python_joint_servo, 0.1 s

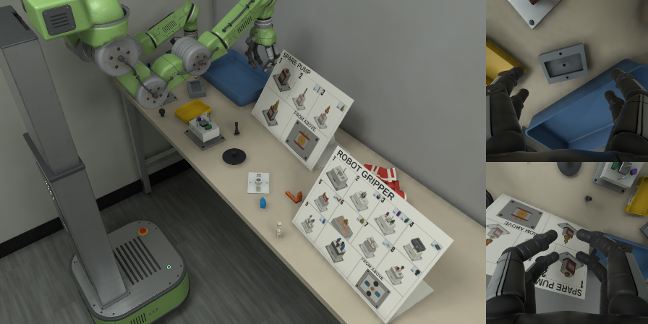R joints -2 28 65 27 104 165 -3, 616 -178 324, 1 -1 -100, -32 95 -1, 25, tips 18 -20 146, 18 21 146, -18 21 146, -18 -20 146. L joints 7 15 37 53 130 134 -6, 581 260 121, -1 0 -100, 64 77 0, 120, tips 18 68 147, 18 -68 147, -18 -68 147, -18 68 147. Torso joints 797. Base. Camera -256 -1252 1124, 43 60 -68, 81 -59 -1
right.servo_j([-0.038, 0.490, 1.130, 0.463, 1.814, 2.888, -0.046])
right.gripper.move(0.025)
right.move_thumb(0.018, -0.020, 0.146)
right.move_index(0.018, 0.021, 0.146)
right.move_middle(-0.018, 0.021, 0.146)
right.move_ring(-0.018, -0.020, 0.146)
left.servo_j([0.124, 0.265, 0.648, 0.931, 2.274, 2.340, -0.111])
left.gripper.move(0.120)
left.move_thumb(0.018, 0.068, 0.147)
left.move_index(0.018, -0.068, 0.147)
left.move_middle(-0.018, -0.068, 0.147)
left.move_ring(-0.018, 0.068, 0.147)
torso.move(0.797)
base.move(0.000, 0.000, 0.000)

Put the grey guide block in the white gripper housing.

right.servo_j([0.042, 0.528, 1.160, 0.398, 1.822, 2.886, 0.036])
left.servo_j([0.120, 0.273, 0.552, 0.973, 2.339, 2.251, 0.110])
left.move_index(0.018, -0.067, 0.147)
left.move_middle(-0.018, -0.067, 0.147)
left.move_ring(-0.018, 0.067, 0.146)
